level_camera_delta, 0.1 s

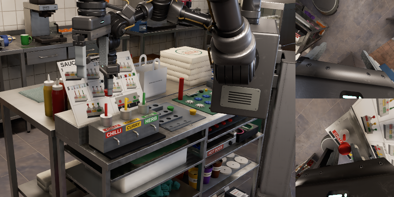R -149 486 1409, 0 100 0, -40 0 92, 36. L -124 223 824, 0 100 0, -30 0 -95, 110. Base. Camera 746, 1 34 94, 100 -3 0

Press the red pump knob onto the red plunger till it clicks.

R499505500500500500494 L500500500500500500500 B500500500
